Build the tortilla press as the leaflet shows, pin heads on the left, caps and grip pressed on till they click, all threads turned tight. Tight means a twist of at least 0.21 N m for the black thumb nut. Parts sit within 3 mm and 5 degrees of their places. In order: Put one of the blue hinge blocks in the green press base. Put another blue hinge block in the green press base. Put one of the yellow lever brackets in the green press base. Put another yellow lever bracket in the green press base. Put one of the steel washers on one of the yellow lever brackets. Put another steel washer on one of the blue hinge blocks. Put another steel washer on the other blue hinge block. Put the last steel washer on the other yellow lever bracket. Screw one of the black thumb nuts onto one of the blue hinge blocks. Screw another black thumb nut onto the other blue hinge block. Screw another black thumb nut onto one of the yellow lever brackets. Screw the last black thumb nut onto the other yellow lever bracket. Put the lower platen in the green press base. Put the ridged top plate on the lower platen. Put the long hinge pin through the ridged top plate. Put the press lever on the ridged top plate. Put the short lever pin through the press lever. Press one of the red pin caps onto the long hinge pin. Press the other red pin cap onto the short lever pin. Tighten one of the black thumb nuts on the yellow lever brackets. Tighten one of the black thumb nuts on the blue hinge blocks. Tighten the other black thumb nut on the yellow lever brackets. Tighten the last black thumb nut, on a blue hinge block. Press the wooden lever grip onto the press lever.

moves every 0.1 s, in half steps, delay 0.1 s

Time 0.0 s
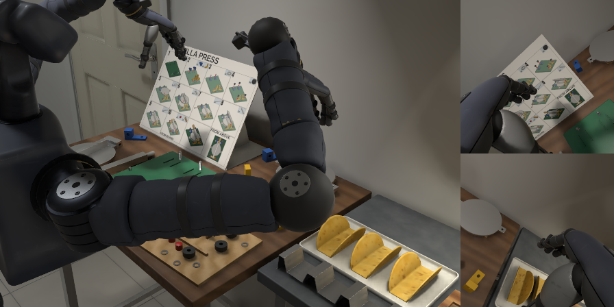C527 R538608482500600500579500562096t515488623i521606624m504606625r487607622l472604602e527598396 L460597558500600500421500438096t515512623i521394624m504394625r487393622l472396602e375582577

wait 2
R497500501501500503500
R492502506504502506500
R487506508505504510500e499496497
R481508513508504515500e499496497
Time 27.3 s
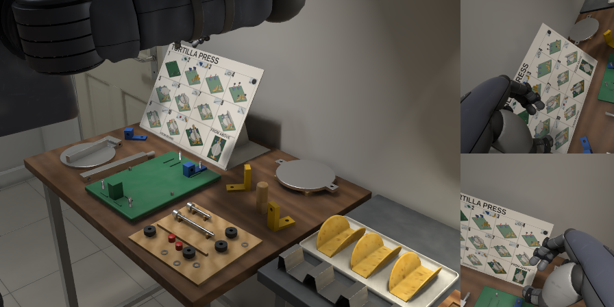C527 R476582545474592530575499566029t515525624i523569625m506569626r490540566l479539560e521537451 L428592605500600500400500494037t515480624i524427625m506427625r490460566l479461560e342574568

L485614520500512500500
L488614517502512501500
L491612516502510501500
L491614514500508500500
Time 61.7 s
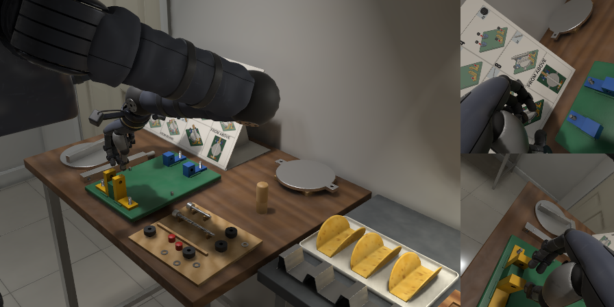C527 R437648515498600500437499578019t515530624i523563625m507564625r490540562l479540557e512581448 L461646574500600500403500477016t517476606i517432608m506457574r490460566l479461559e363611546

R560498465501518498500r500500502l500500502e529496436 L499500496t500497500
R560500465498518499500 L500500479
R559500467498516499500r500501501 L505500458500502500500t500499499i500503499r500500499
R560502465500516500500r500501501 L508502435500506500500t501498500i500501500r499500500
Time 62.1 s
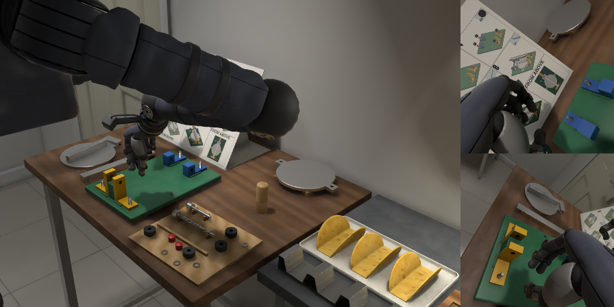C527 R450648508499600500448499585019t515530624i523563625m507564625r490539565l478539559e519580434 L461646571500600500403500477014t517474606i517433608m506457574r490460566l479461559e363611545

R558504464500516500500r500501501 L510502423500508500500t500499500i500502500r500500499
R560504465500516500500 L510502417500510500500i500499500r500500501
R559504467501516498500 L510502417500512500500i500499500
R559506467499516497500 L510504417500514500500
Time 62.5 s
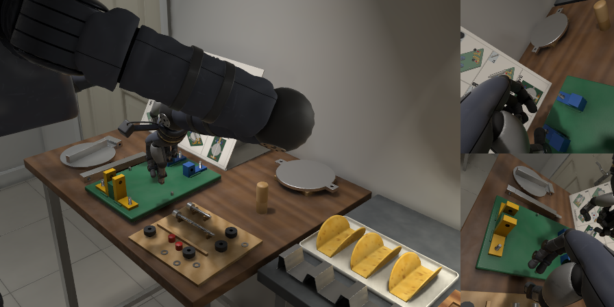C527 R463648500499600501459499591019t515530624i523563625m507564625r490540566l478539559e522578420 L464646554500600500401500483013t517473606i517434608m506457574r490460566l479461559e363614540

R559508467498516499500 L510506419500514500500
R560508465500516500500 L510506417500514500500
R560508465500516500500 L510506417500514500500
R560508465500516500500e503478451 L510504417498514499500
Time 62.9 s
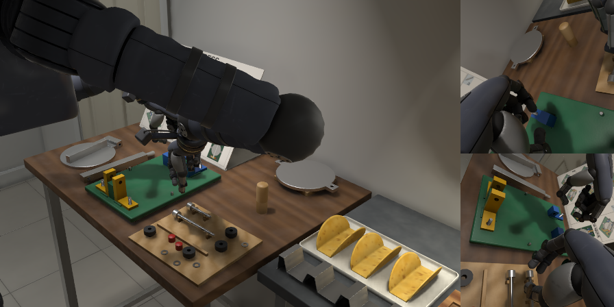C527 R476650493499600500470499595019t515530624i523563625m507564625r490540566l478539559e524576407 L466647537500600501400500494013t517473606i517433608m506457574r490460567l479461559e364617534

R559508467498516499500 L508506418497514501500
R559510467498514499500 L510508419500514500500
R559512467500514500500 L510508419500514500500
R559512467501514498500 L510508417500516500500
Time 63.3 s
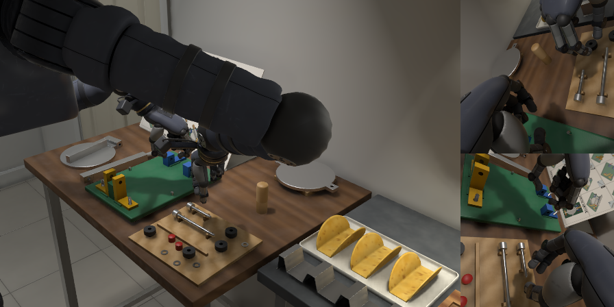C527 R489652486500600500481500598019t515530624i523563625m507564625r490540566l478539559e524572396 L468649519500600500400500504013t517473606i517433608m506457574r490460567l479461559e367620528

R557512466499514497500 L510510417500516500500
R557514466498514499500 L510512419500516500500
R557516466500514500500 L510512419500516500500
R554516469500512500500 L510512419500516500500
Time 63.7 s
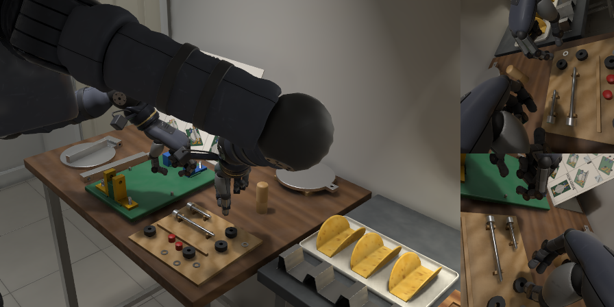C527 R502655478500600500491500600019t515530624i523563625m507564625r490540566l478539559e523569388 L470651501500600500401500516013t517473606i517433608m506457574r490460567l479461559e371623521

R547516473500508500500 L510512419498516499500
R536514480 L510514419498516499500e524504485
R526510485 L509518421500516500500e528502492
R515504494 L510520423500516500500e526502483
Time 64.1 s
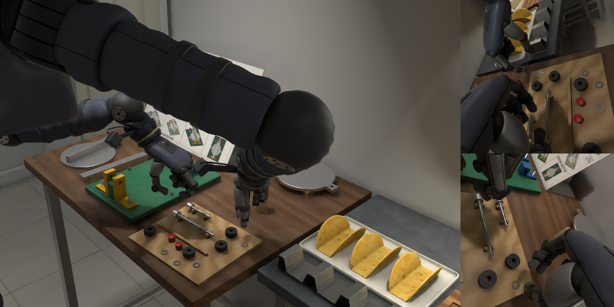C527 R511658473500600500496500600019t515530624i523563625m507564625r490540566l478539559e522566383 L472654483500600500404500528013t517473606i517433608m506457574r490460567l479461559e375625516

L508522423498516499500e524504472
L509524421498516499500
L508530425500518500500
L508534435500516500500
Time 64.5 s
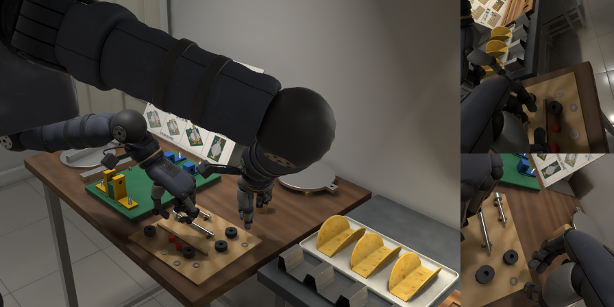C527 R512658472500600500496500600019t515530624i523563625m507564625r490540566l478539559e522565383 L474659466500600500408500539013t517473606i517433608m506457574r490460567l479461559e381625511

L507538447500514500500
L503536465
L501530484
L500518494
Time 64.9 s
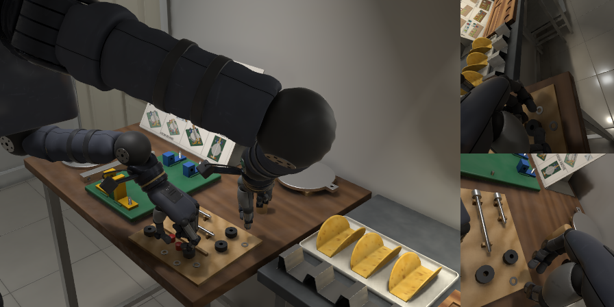C527 R512658472500600500496500600019t515530624i523563625m507564625r490540566l478539559e522565383 L475667457500600501412499547013t517473606i517433608m506457574r490460567l479461559e385626506

hold
hold
L499500502
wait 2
L499516502500502500500
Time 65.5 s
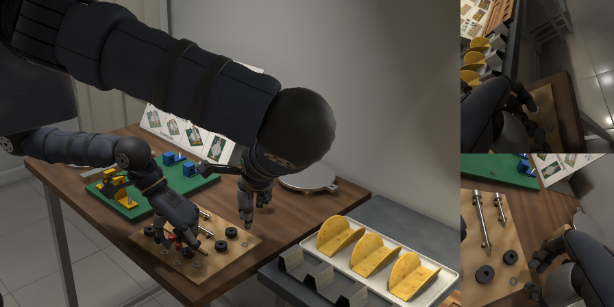C527 R512658472500600500496500600019t515530624i523563625m507564625r490540566l478539559e522565383 L475669456500600500412500547013t517473606i517433608m506457574r490460567l479461559e384626505

L499534504
L499544504
L499540502498500499500
L500524500
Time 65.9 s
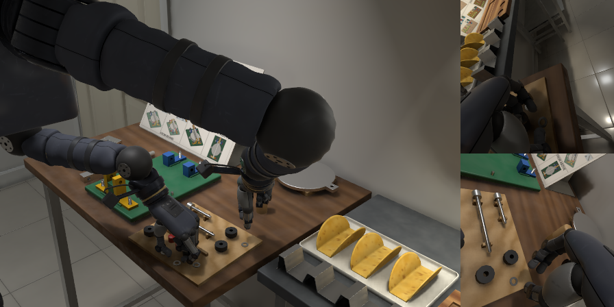C527 R512658472500600500496500600019t515530624i523563625m507564625r490540566l478539559e522565383 L475676457500600500412500547013t517473606i517433608m506457574r490460567l479461559e384626506

hold
hold
Lt500496500i500504500
Lt501495500
Li501505500
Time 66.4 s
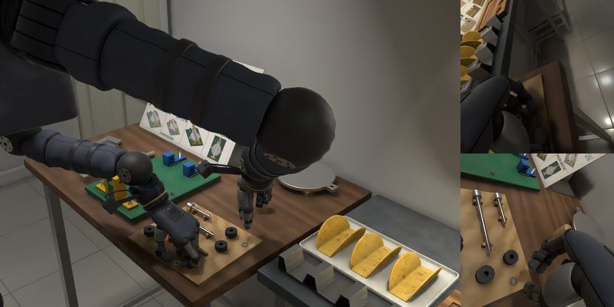C527 R512658472500600500496500600019t515530624i523563625m507564625r490540566l478539559e522565383 L475677457500600499412500547012t517473606i517434608m506457574r490460567l479461559e384626506

Li500505500
Lt500498500i501505500
Li501505500
Lt500498500i501505500
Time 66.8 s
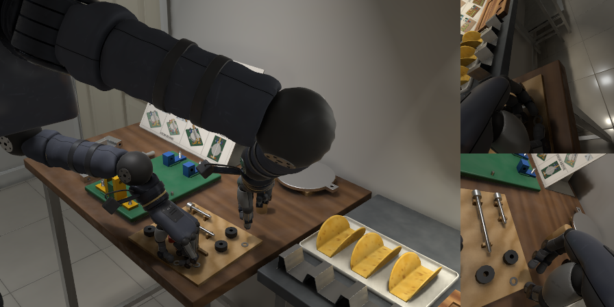C527 R512658472500600500496500600019t515530624i523563625m507564625r490540566l478539559e522565383 L475677457500600499412500547004t518468606i518440608m506457574r490460567l479461559e384626506

Lt500501500i499500500
Lt500498499i500502499m500500499r500500499
Lt501496497i501504497m500500497r500500497l500500497
Lt500493497i501507497l501500497
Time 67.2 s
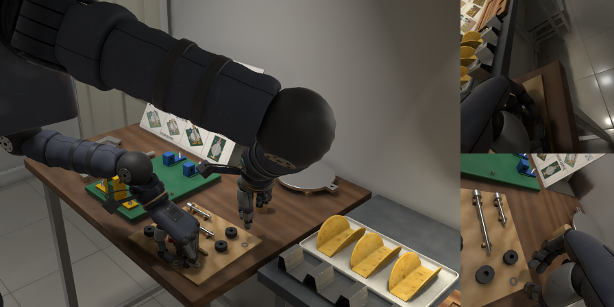C527 R512658472500600500496500600019t515530624i523563625m507564625r490540566l478539559e522565383 L475677457500600499412500547003t518468606i518442608m506457574r490460566l479461559e384626506

Lm500500497r500500497
Lt500494497m500500497r500500497l501499498
Lm500500497r500500497l501500498
Lm500500497r500500497l500500498
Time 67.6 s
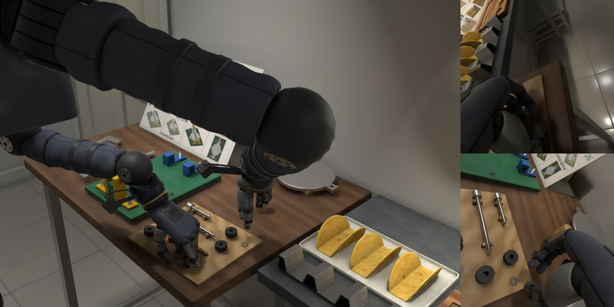C527 R512658472500600500496500600019t515530624i523563625m507564625r490540566l478539559e522565383 L475677457500600499412500547003t517467607i518442608m506457570r490460563l479460556e384626506

L497498501m500500497r500500497l500500498
L494478506
L488456517502496501500m500500497r500499497l500499498
L474450542503488505500
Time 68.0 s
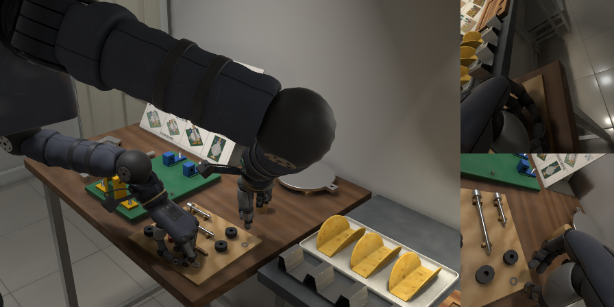C527 R512658472500600500496500600019t515530624i523563625m507564625r490540566l478539559e522565383 L475676457500600500412500547003t517467607i518442609m506457567r490460559l479460554e383626506

L457458568505480510500
L446468583506476513500m500499498r500499499l500499499
L442476586505476512500
L442482588505476512500
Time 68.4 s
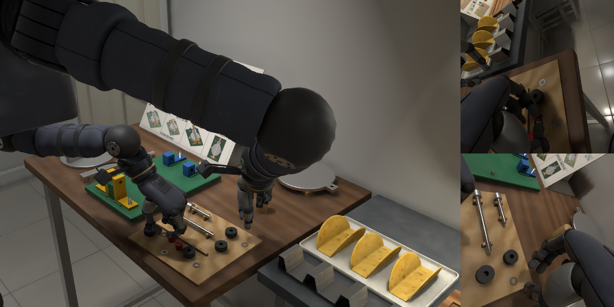C527 R512658472500600500496500600019t515530624i523563625m507564625r490540566l478539559e522565383 L466666470494600502407494536003t517467607i518442609m506456564r490459557l479459552e375625511

L444488589504476514500i502507496m500499499r499499499
L444492589504474514500
L444496587504474514500
L447500579502476513500
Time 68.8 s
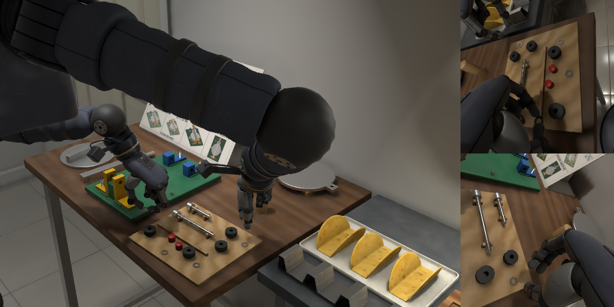C527 R512658472500600500496500600019t515530624i523563625m507564625r490540566l478539559e522565383 L454663489485599503403484518003t517467607i519442609m506455563r490458556l478458551e363623518

L454504571502480513500
L465510556501484511500
L477512539502488507500
L490510518
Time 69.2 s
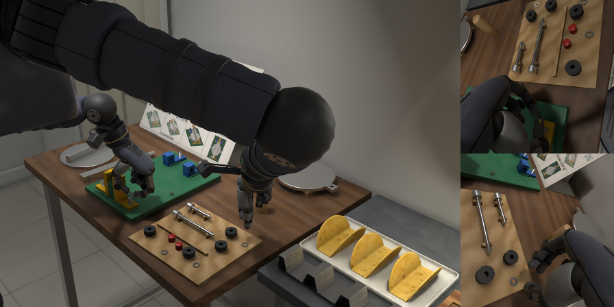C527 R512658472500600500496500600019t515530624i523563625m507564625r490540566l478539559e522565383 L444664505476597501403476502003t517467607i519442609m506455562r490458556l478458551e354619523

L496504505
L500500500
hold
hold
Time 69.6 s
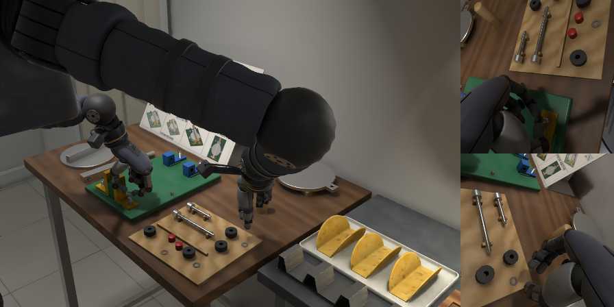C527 R512658472500600500496500600019t515530624i523563625m507564625r490540566l478539559e522565383 L442665507474597501403474500003t517467607i519442609m506455562r490458556l478458551e353618524

L502504501497498501500
L502506501496498501500
L502506501496500501500
L502506501496500501500
L502504501
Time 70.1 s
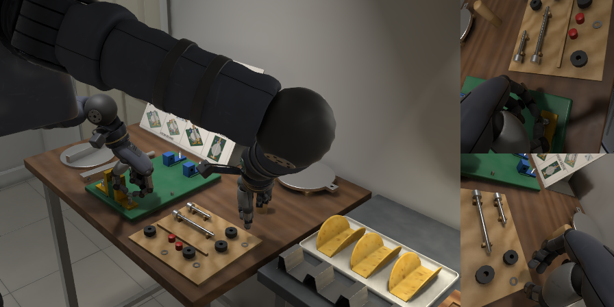C527 R512658472500600500496500600019t515530624i523563625m507564625r490540566l478539559e522565383 L442666507474596498403474500003t517467607i519442609m506455562r490458556l478458551e354619524

hold
hold
L501504498502500501500
L501508498
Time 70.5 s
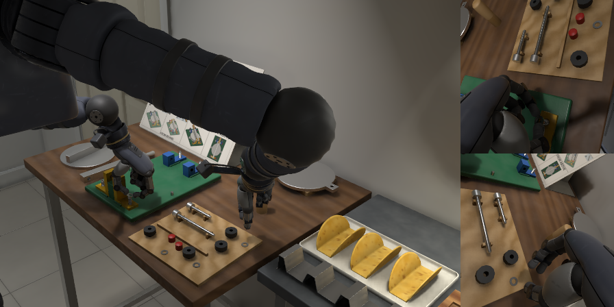C527 R512658472500600500496500600019t515530624i523563625m507564625r490540566l478539559e522565383 L443667507474596497404474500003t517467607i519442609m506455562r490458556l478458551e354619524

L499508497502500501500
L498506499t501494497r500499499l500500499
hold
L496502501
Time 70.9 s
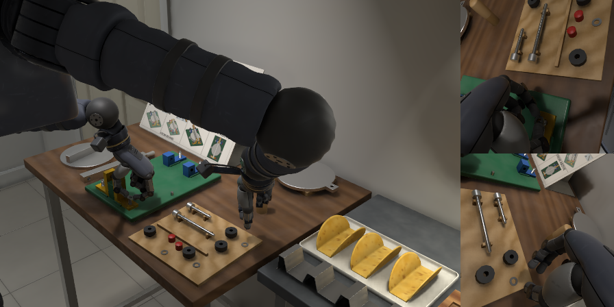C527 R512658472500600500496500600019t515530624i523563625m507564625r490540566l478539559e522565383 L443668507473596498404473499003t518467607i519442608m506455562r490458556l478458551e354619524

hold
L496504501
L498504499
L500504500
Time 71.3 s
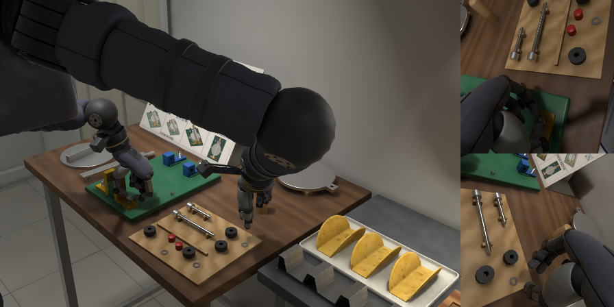C527 R512658472500600500496500600019t515530624i523563625m507564625r490540566l478539559e522565383 L442669507473596498404473499003t518467607i519442608m506455562r490457556l478458551e353619524

hold
hold
hold
L500494500
L500488500
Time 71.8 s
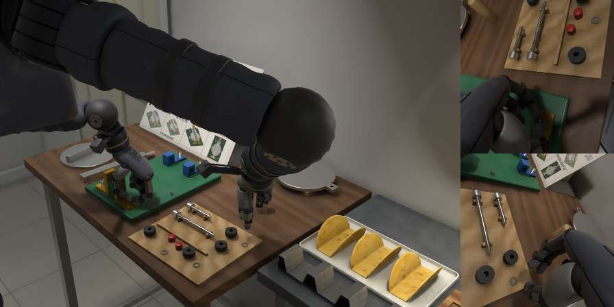C527 R512658472500600500496500600019t515530624i523563625m507564625r490540566l478539559e522565383 L442669507473596498404473499003t518467607i519442608m506455562r490457556l478458551e353619524

L500486500
L500488500
Lt502494497
L500498500
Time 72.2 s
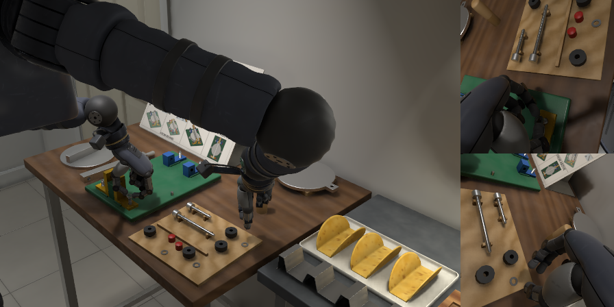C527 R512658472500600500496500600019t515530624i523563625m507564625r490540566l478539559e522565383 L442667507473596498404473499003t518467607i519442608m506455562r490457556l478458551e354619524

hold
hold
hold
L502502501503500499500
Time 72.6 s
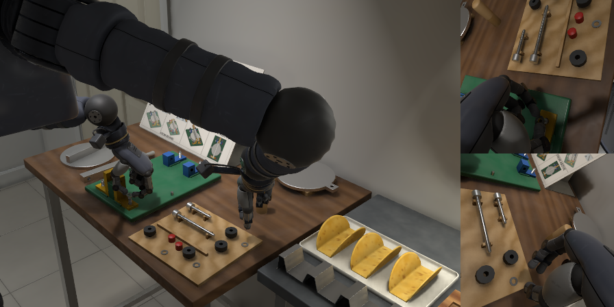C527 R512658472500600500496500600019t515530624i523563625m507564625r490540566l478539559e522565383 L442666507473596498404473499004t519467607i519442608m506455562r490457556l478458551e354619524

hold
L500502500501502498500
L500502500
hold
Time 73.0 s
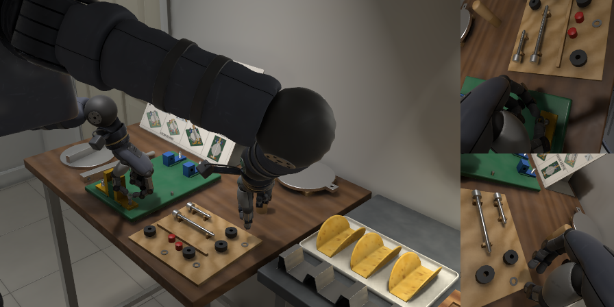C527 R512658472500600500496500600019t515530624i523563625m507564625r490540566l478539559e522565383 L443667507474597499403474500004t519467607i519442608m506455562r490457556l478458551e354619524

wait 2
L502502501
L501506503
L499506502
L497506501
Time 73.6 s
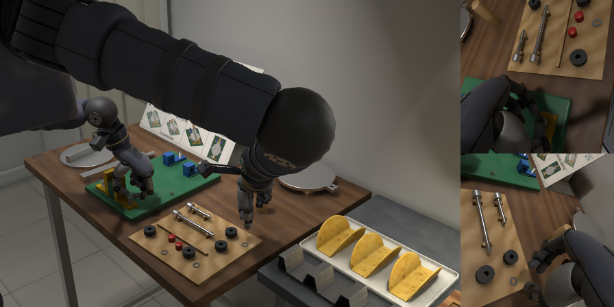C527 R512658472500600500496500600019t515530624i523563625m507564625r490540566l478539559e522565383 L443667507474597499403474500004t519467607i519442608m506455562r490457556l478458551e354619524

hold
L496502499
hold
hold
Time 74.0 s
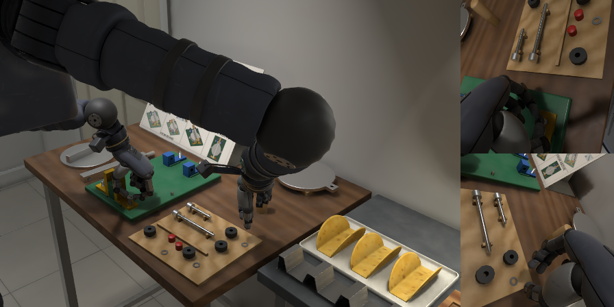C527 R512658472500600500496500600019t515530624i523563625m507564625r490540566l478539559e522565383 L442668507474597499403474500004t519467607i519442608m506455562r490457556l478458551e353618524

L500502500
L500504500
hold
hold
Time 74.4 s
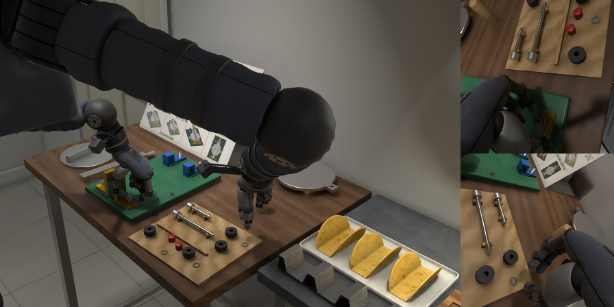C527 R512658472500600500496500600019t515530624i523563625m507564625r490540566l478539559e522565383 L442669507474597499403474500004t519467607i519442608m506455562r490457556l478458551e353618524

hold
L500502500499498491500
L497506501500498481500
L497508501502500475500
L496508499502500475500
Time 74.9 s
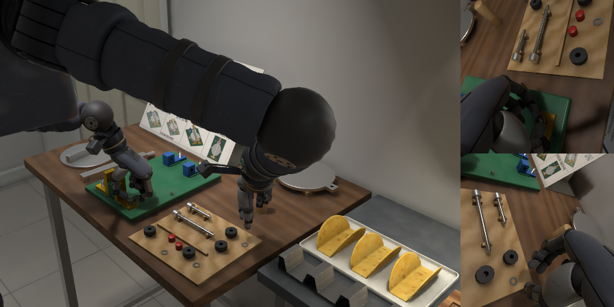C527 R512658472500600500496500600019t515530624i523563625m507564625r490540566l478539559e522565383 L442670507481598499402481499004t519467607i519442608m506455562r490457556l478458551e349617523

L496508499502500475500t501494497i500506496
L497508501500500479500t501497498i500504497
L497506501500500487500t500497498i500504498m500501501r500500501l501500501
L500506500m500501502r500500502l501500502
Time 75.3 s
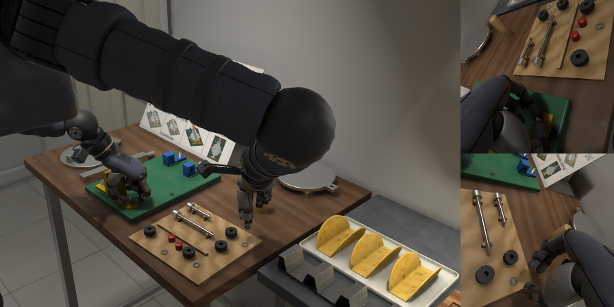C527 R512658472500600500496500600019t515530624i523563625m507564625r490540566l478539559e522565383 L443671507498600500400498499004t519467607i519442608m506455562r490457556l478458551e341614522

Lm500501503l501501502
hold
hold
Rt500499501i501503501
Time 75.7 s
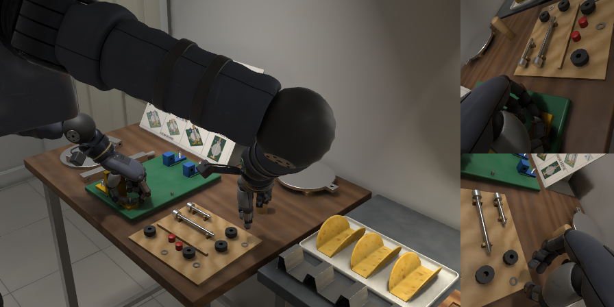C527 R512658472500600500496500600019t515530624i523563625m507564625r490540566l478539559e522565383 L443672507500600500400500499003t519467607i519442608m506456565r490458558l479459552e340613522

Rt500490502i500513502m499494496
Rt500476502i498528502m498482477
Rt500465499i496534499m499482462
Rt500467497i493529496m500489459
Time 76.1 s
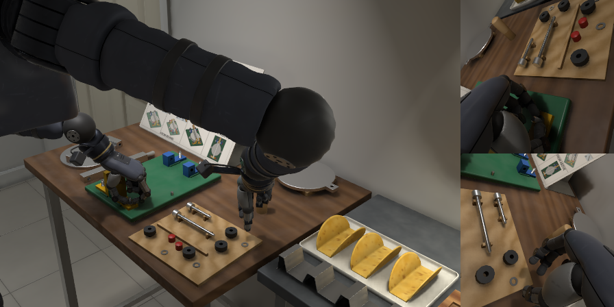C527 R512658472500600500496500600031t515520626i523576628m506555618r490540566l478539559e522565383 L443672507500600500400500499003t519467607i519442608m506456565r490458558l479459553e340613522

Ri494516496m500498474
Ri495507498m501499490
Rm501499495
hold
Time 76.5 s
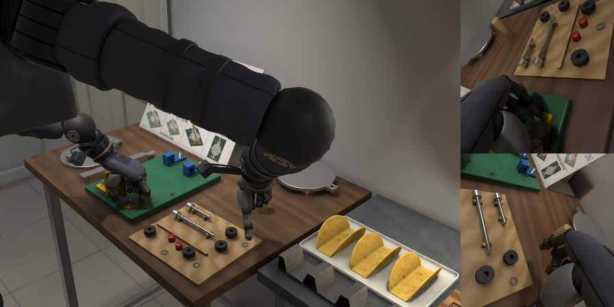C527 R512658472500600500496500600072t515488623i516605624m505544578r490540566l478539559e522565383 L443672507500600500400500499003t519467607i519442608m506456565r490458558l479459553e340613522

R499512502t500508501i500488501 Lt499498499i500502499
R499530502t500512501i500488501m500500499 L500498500t500499500i500501500
R499542502t500514501i500488500 Lt500502500i500498500
R500546500t500512496i500488489 Lt501504501i500497500
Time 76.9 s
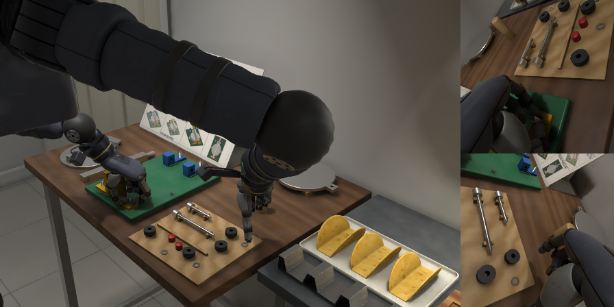C527 R512661473500600500496500600060t515495624i515595625m506543575r490540566l478539559e522567384 L443672507500600500400500499003t518467607i518442608m506456565r490458558l479459553e340613522

R500538500t500512490i500487484 Lt500505500i499494500
R500518500t501513483i501489484 Lt499505500i499492500m500501504r500500502l500501503
Ri502491491 L498480499t499503499m500500506r500503504l500501504
Rt501511491i502490497 L498446499t499501499m500500506r500503504l500501503
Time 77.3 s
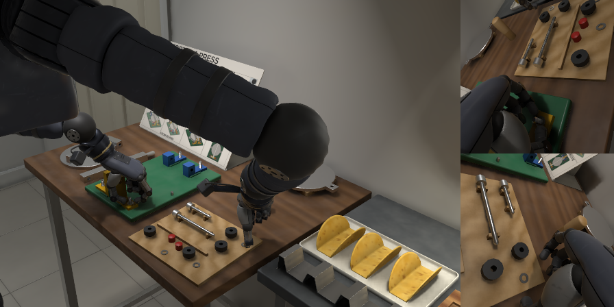C527 R512669473500600500496500600035t516511615i515579611m506543575r490540566l478539559e521571387 L443672507500600500400500499011t519472607i518436608m506456566r490458558l479460553e340613522

Rt501510497i501494500 L500414500i500499499m500500505r500501503
Rt501510499i500495500 L500392500r500500502l500500502
Rt500502500i500497500 L500416500r500500502
Ri500497500 L500476500r500500502
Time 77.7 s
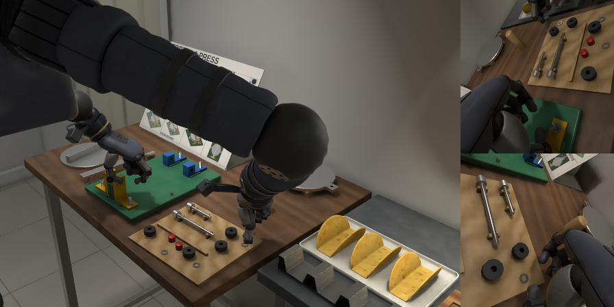C527 R512669473500600500496500600018t517524607i517570608m506543575r490540566l478539559e521571386 L443655507500600500400500499013t518473606i518433608m506457573r490460562l478461556e340612525

Rt500499500 L500526500m500500501r500500502l501500502
Rt500503500 L500550500r500500502
Rt500501499i500498499m500500499 L500546500r500500502
Rt500504498i501496498m500500497r500500498l501500498 L500524500
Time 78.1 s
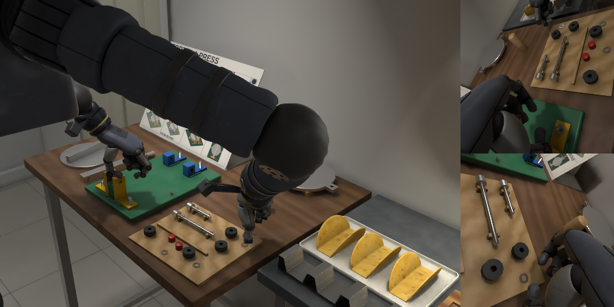C527 R512669473500600500496500600016t517524607i517567608m506543575r490540566l478539559e521571386 L443656507500600500400500499013t518473606i518433607m506457574r490460565l479461559e340613524

Rt500501499i500499499m499500500r500500501l501500500
Rt500503499i500498499m500500499r500500499l500500499
Rt500500501i499502501m500500502r500500501l500500501
R500510500
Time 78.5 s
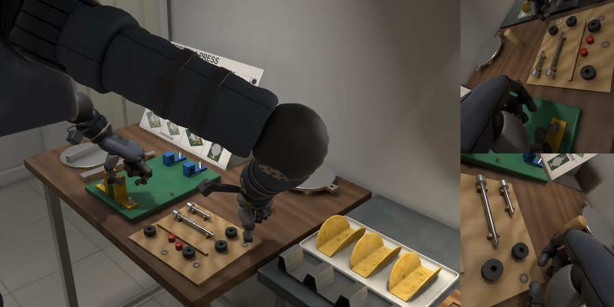C527 R512669473500600500496500600012t517528605i518565606m506543573r490540565l479539559e521571386 L443659507500600500400500499013t518473606i518433607m506457574r490460566l479461559e340613524

R497526501500502500500
R497538501
R500542500
R502532501
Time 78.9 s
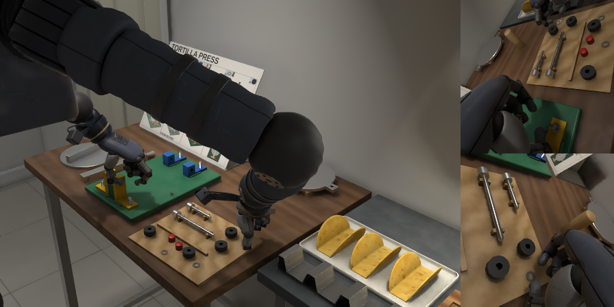C527 R512675473500600500497500600013t517527606i517567608m506543574r490540566l479539559e520575388 L443659507500600500400500499013t518473606i518433607m506457574r490460566l479461559e340613524

R500516500
hold
Ri500501501
hold
Rt501505500i501496501 L500500500
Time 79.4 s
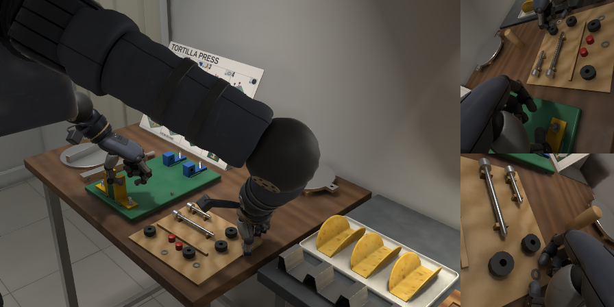C527 R512678473500600500497500600013t517527606i517566607m506543574r490540566l479539559e520577389 L443659507500600500400500499013t518473606i518433607m506457574r490460566l479461559e340613524

Ri500496501
hold
Rt500502500i500495500
Rt500501500
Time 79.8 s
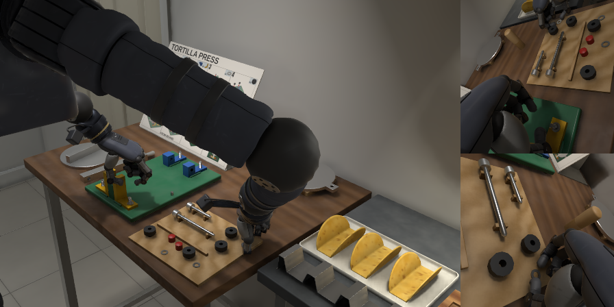C527 R512677473500600500497500600007t518532606i518563608m506543574r490540566l479539559e520577389 L442659507500600500400500499013t518473606i518433607m506457574r490460566l479461559e340613524

Rt500502500i501495500 L500500500
Rt500503500i501496501
Rt500503500i501496501
Rt500500499i500499499
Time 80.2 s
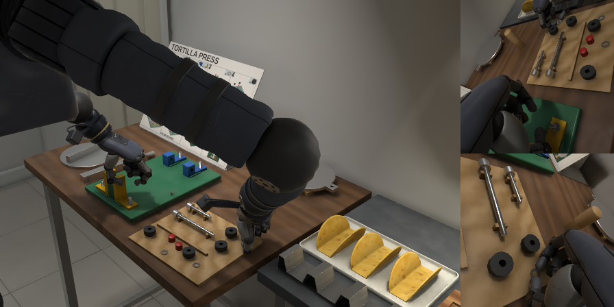C527 R512677473500600500497500600003t518533607i519558608m506543574r490540566l479539559e520577389 L442659507500600500400500499013t518473606i518433607m506457574r490460566l479461559e340613524

Rt500502498i500497498m500500498r500500499l500500499
Rt500505497i500495497m500500497r500500497l500500497
Rt501506497m500500497
Rt501507497i501494498m500500497r500500497
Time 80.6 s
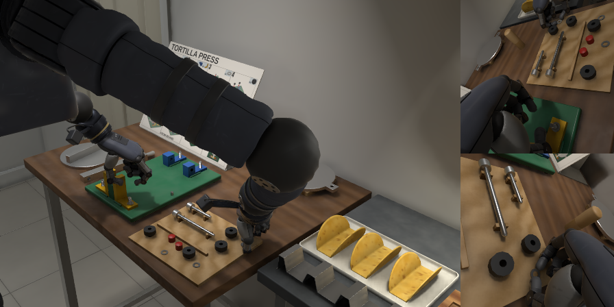C527 R512677473500600500497500600003t517533606i518558607m506543572r490540564l479540558e520577389 L442659507500600500400500499013t518473606i518433607m506457574r490460566l479461559e340613524

Rm500500497r500500497l501501498
Ri501494497m500500497l501501498
Rm500500497r500500497l501501498
Rm500500497r500500497l500500498
R499488502
